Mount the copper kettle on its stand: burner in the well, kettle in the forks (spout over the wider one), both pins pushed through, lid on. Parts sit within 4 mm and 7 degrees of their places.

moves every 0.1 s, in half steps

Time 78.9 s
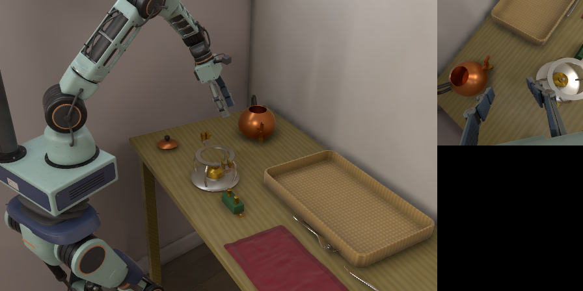C530 R512684637542590493481501402085e455574572

R531500604503484493500
R532504600503484493500
R534506600504482491500
R536510599504484491500e517558550
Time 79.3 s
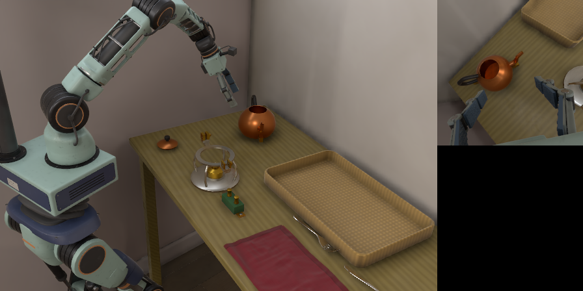C530 R518684657546589498492502400111e459585585

R536512600505484493500
R539518595505484493500
R540520589506484491500
R536524570506484491500
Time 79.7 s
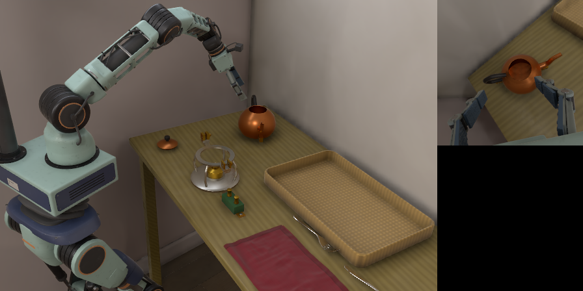C530 R526688681550586507506505400111e462601598

R529526548505484493500
R523522527505488495500
R515518515503492496500
R509508506
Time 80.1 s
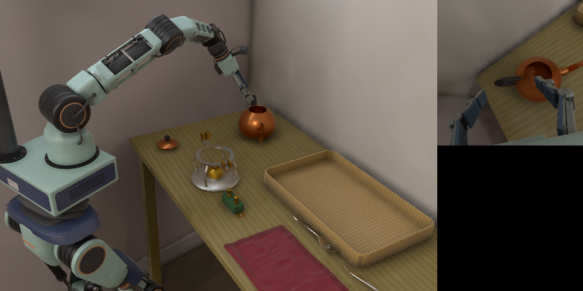C530 R531694689552584514515507401111e463609602

hold
hold
R500500500
R500504500
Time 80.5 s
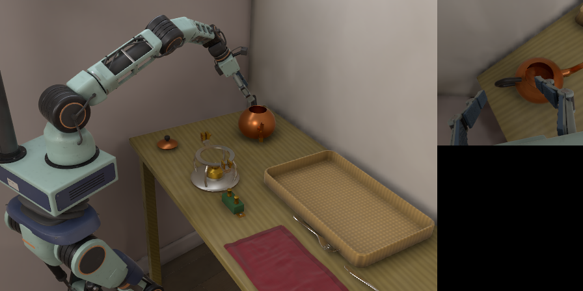C530 R532694689553584514515507401111e463609602

R508514502
R517528505
R527542509
R531550510
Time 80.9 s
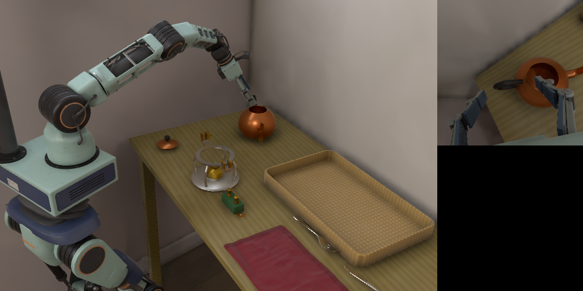C530 R535699690552584514515507401111e463615604

R527544507502500498500
R520528504
R512516502
R506512503500500500460
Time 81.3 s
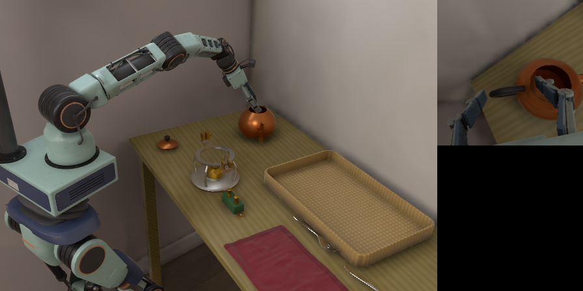C530 R540707691553584515515508401111e464623606

R504506503500500500460
R502502500500500500460
R500500500500500500460
R500500500500500500490
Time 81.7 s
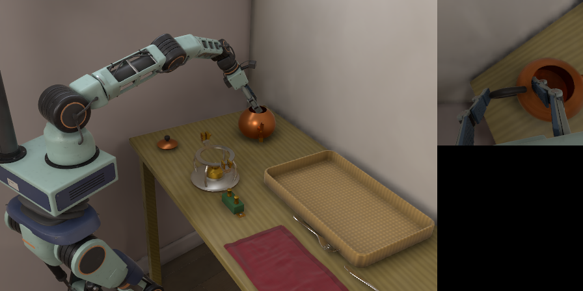C530 R540707692553584515515508401092e464624607

R500500500500500500490
R500500498500500500490
hold
R500500500
